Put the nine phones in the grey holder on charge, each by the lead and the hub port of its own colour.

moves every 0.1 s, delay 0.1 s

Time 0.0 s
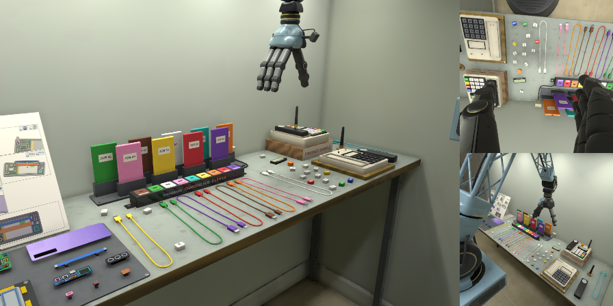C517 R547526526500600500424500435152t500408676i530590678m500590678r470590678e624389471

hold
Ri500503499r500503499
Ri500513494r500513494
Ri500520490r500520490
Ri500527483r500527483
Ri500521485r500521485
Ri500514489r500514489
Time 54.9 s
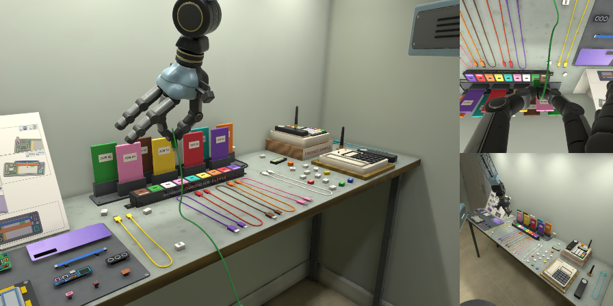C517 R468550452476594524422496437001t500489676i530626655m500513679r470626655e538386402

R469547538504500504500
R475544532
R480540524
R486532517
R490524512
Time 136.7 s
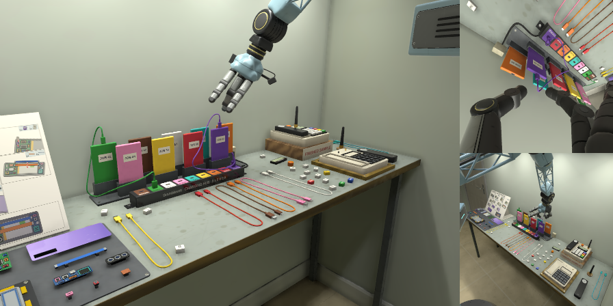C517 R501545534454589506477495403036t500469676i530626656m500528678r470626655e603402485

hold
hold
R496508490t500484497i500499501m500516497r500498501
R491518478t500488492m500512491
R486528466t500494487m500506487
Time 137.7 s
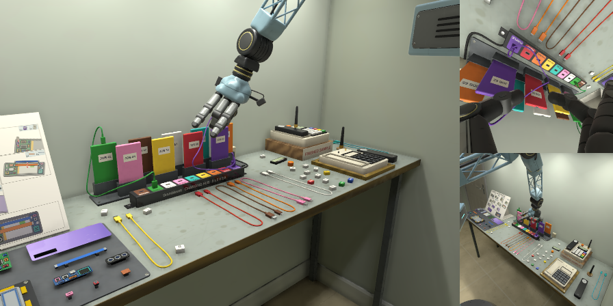C517 R491564510462592499468486406039t500467658i530625657m500529660r470626656e586408480

R483528464491516483500t500503501m500495500e449520476
R484529465495516483500t500505502m500495500e449521473
R483530464497516483500t500506501e450523470
R483533462500515485500e448525464
R484534465502512488500t500504500
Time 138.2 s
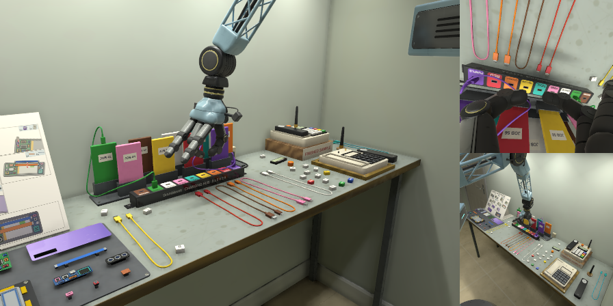C517 R484578492487599494441487420025t500472658i530625657m500520660r470625657e560419467

R489532475502507494500t500504500
R494527486t500504500
R500516496501500500500t500501498i500499501m500496498r500499501
Rt500501499i500500499m500499500r500499500
Rt500501499i500499500m500497499
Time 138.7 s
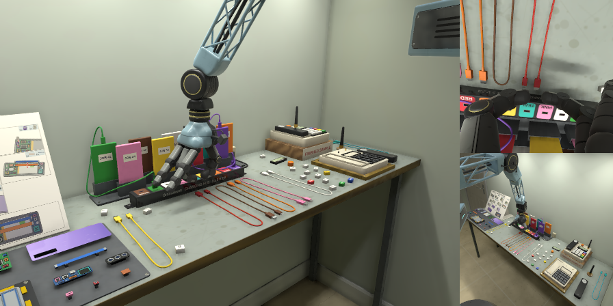C517 R479593481497600497432496427017t500477658i530624657m500518659r470625657e545430456

Ri500501499m500502501r500501499
Rt500501500r500503497
Rr500503497
R500502500t500500501m500502500r500505496
R500509499r500503497
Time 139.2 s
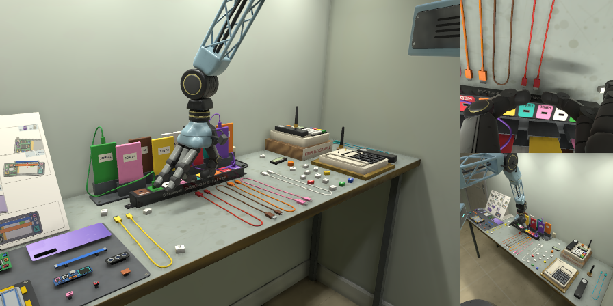C517 R479593481497600497432496427018t500478658i530625656m500519660r470620661e545430456

R501516497500499500500
R501519497r500505496
R500517498500499500500r500503497
R500514499
R500511500t500500499r500505496
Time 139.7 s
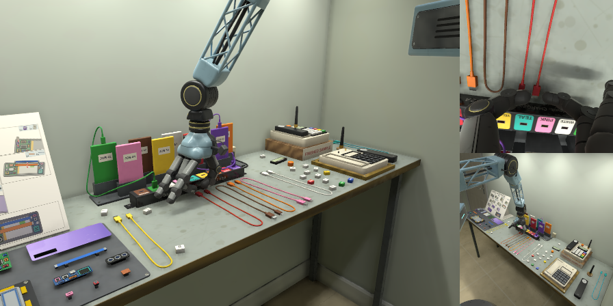C517 R479600480497600497433496426019t500478658i530625657m500520660r470621660e543436456

R500508500r500505496
R501507500
Rt500498502
hold
Rt500496504
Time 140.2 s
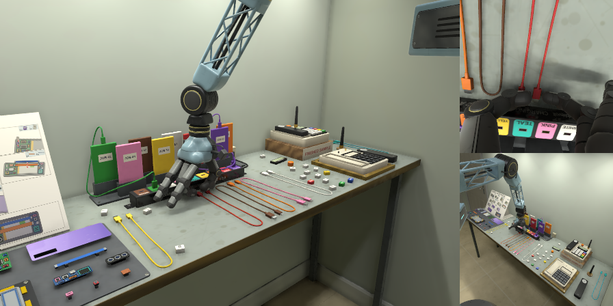C517 R479603480497600497433496426017t500480655i530625657m500520660r470624657e543439456

hold
Rt500495505
Rt500499504m500498500
Rt500502503m500495500
hold
Rt500502502m500495500
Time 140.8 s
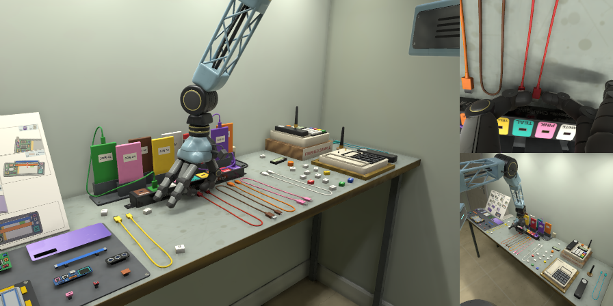C517 R479603480498600498433497426014t500481656i530625657m500518660r470624657e542439456

Rt500501502m500496500
R501504499t500498501i500499501m500497498
Rt500501499i500494505m500492495r500497503
Rt500503498i500493506m500489493r500493506
R501503500i500493506m500489494r500493506
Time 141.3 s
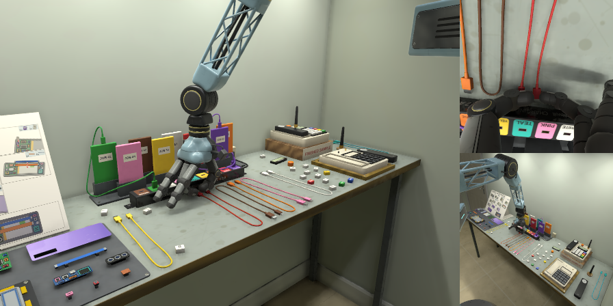C517 R479603480497600497433496426008t500483655i530623658m500515659r470624658e543439456

R501500500t500505499i500492506m500487494r500492506
R501494500500500501500t500506499i500492506r500492506
R501483501500501502500t500507498i500492506m500486493r500492506
R500471504500502506500t500509496i500492505r500492505
R500460512500506512500t500510495i500492505r500493505
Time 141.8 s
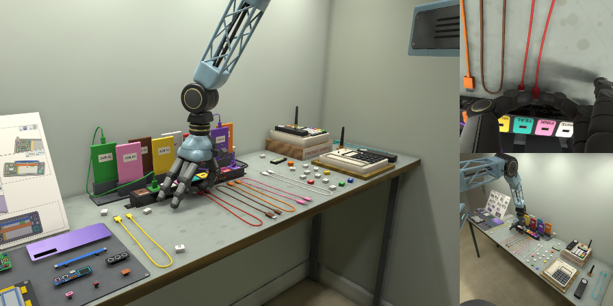C517 R479601480496600498432496426008t500482658i530612668m500513659r470612667e543436456

R498464521500509516500
R491487528500508515500i500494503m500487493r500496502
R487512525500505510500r500501499
R495521511500502505500i500495502r500502499
R504516496i500495502m500487493r500498501
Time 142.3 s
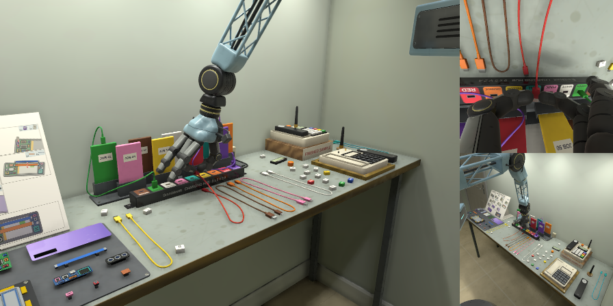C517 R476589489476597500427482434007t500483658i530602673m500514660r470604673e555428466

R507508493500500501500i500495502r500497501
Rm500487493r500499500
Rt500508495r500498501
Rr500495503
hold
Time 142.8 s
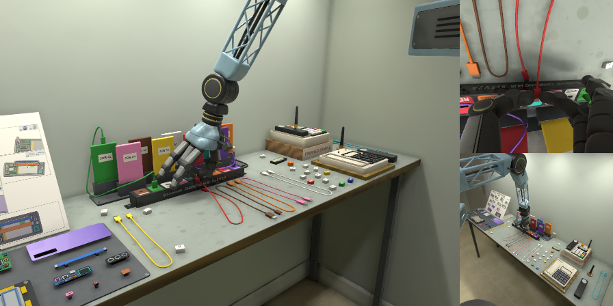C517 R476594490473596500427479435007t500485656i530595676m500515661r470604672e555431468

Rt500504498m500490495r500499500
Rt500501499m500498499r500503498
Rt500499500m500501500r500504498
R500501500
Rt500498500m500502500
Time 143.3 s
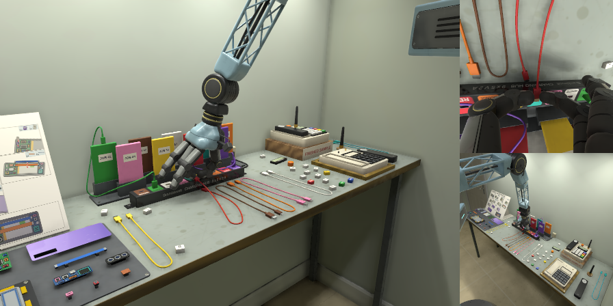C517 R476595490473596500427479435008t500484656i530595676m500515661r470602673e556431468

Rt500498500
Rt500495500m500505500
Rt500493501i500513493m500507500r500510494
Ri500517491m500505499r500513491
Rt500496501i500517490r500511492
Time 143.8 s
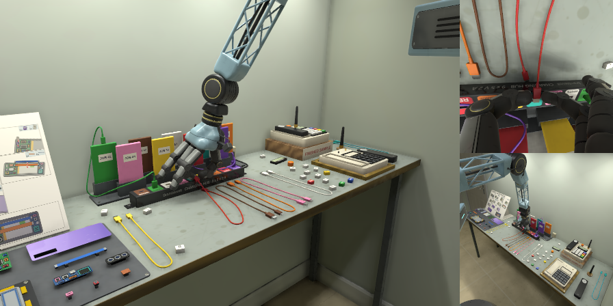C517 R476595490473596500427479435017t500480656i530598675m500520661r470606671e555431468

Rt500497501i500515490m500500499r500506496
R501500500i500513490r500506495
hold
Rt500498502i500505495r500509492
Ri500503498
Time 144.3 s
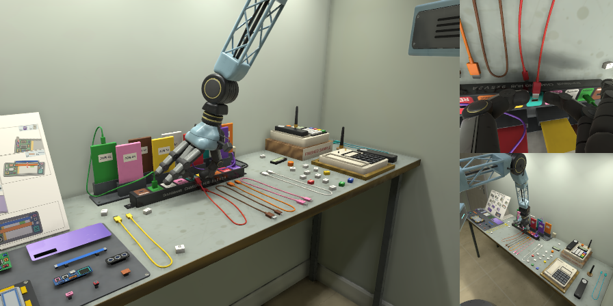C517 R476595489473596500427479435023t500476657i530622659m500522660r470617663e555431467

R500500500r500507494
R500497500t500498501r500506495
R500492500r500506495
R501486498502500501500t500499500
R503483496508501501500t500501500r500501499
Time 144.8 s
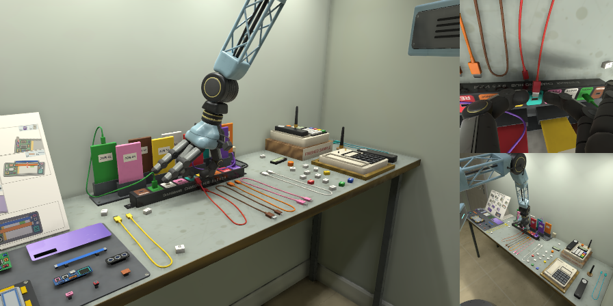C517 R476594490473596500427480435024t500475658i530625657m500522660r470625657e555430467

R504481493513502501500r500498502
R505483490514502501500
R507487491512502501500r500498502
R506492495508502500500
hold
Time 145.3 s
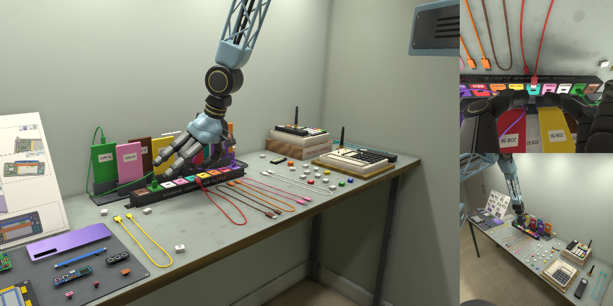C517 R478586487471594516426489434023t500476658i530625657m500522660r470626656e543416447

hold
hold
Rt500503504i500502498m500496501r500503497
Rt500505504
Rm500496501r500503497
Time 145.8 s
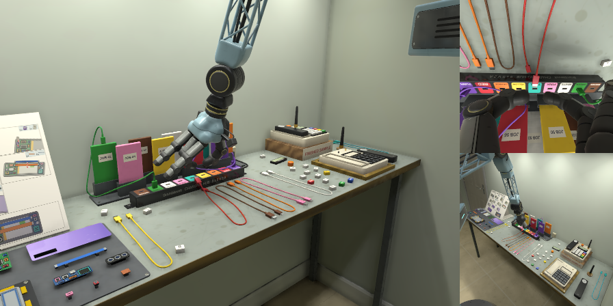C517 R479584486472594521425492434022t500476659i530625657m500522660r470625657e540414442

Rt500502502m500496501r500503497
Rt500500502m500496501
Rm500496501
Rm500497501r500502498
Rt500500501m500499501
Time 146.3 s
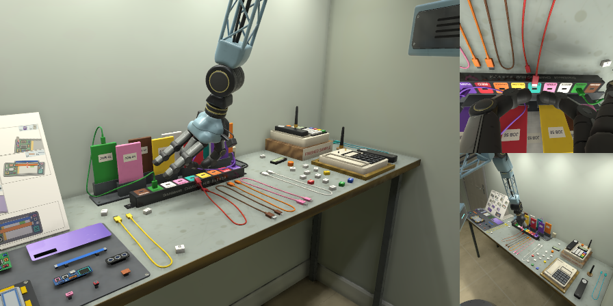C517 R479584486472594521425492434013t500479664i530627655m500515662r470627655e540414442

Rt500500501m500500502
Rt500500501m500501502
Rt500500501m500501502
Rm500502502
R501500499500499501500m500502502
R503503498500498506500m500502502
R505506496500496511500m500502502
R507509496501496517500m500502502
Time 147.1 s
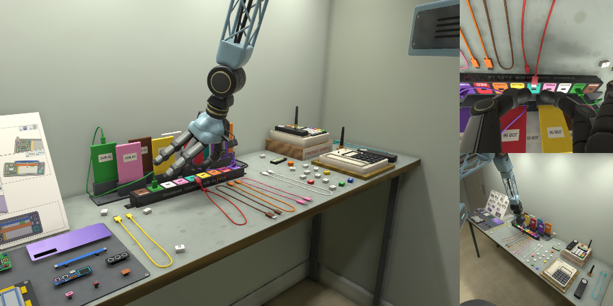C517 R479585486468593521426490433015t500479665i530627655m500517667r470628654e541415444

R507510494504497521500m500502502
R507510493507501521500m500502502
R506509492510504520500m500502502
R505510492514508517500m500502502
R505511493518512514500m500502502
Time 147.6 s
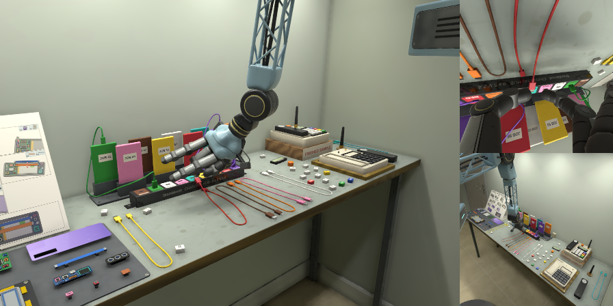C517 R481588483443578525433474430018t500479666i530627655m500520669r470628653e543423451

R504511493519514509500t500499501m500502502
R503512493519515504500t500498502m500502502
R501512497514513501500t500497503m500502502
R497512501508508500500t500496504m500502502
R496508505t500496505m500502502
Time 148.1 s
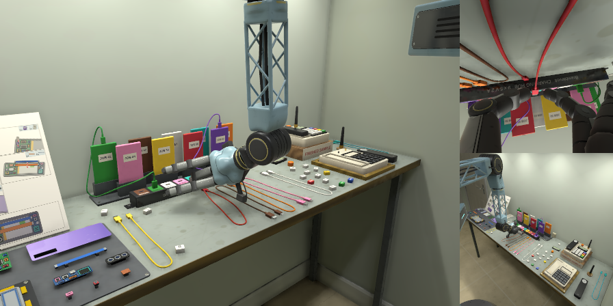C517 R483594480440556557424481438022t500477668i530627655m500523673r470628653e527440432

R498504503t500495504m500502502
Rt500495504m500502502
Rt500495503m500503502
Rm500503502
Rm500503502
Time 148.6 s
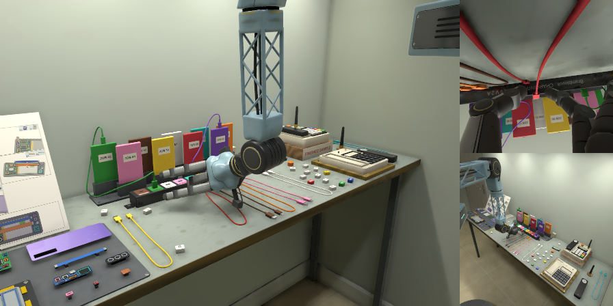C517 R482597481442553562421483441034t500470674i530627655m500527676r470628653e525444430

hold
hold
R499500500
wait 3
Rt500506502m500496501
hold
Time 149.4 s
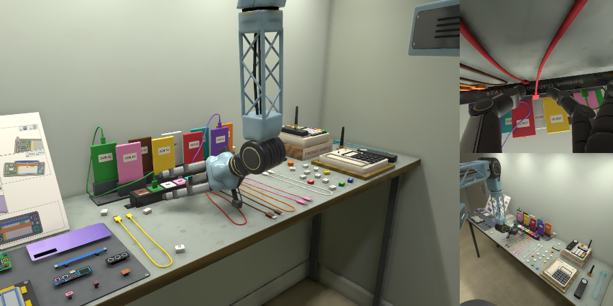C517 R481597481442553562421483441040t500467676i530627655m500530678r470628653e525444429

Rt500507501m500496501
Rt500509499m500495500
Rt500510499m500495500
Rt500510499m500494500
Rt500510499m500494500
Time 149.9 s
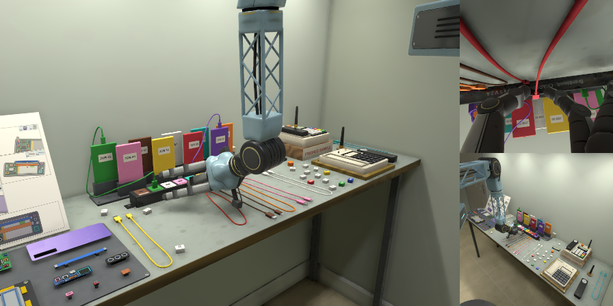C517 R481597481442553562421483441025t500476677i530627655m500525679r470628653e525444429

Rt500509498m500494499
Rm500493499
Rm500493498
Rm500493499
Rm500493498
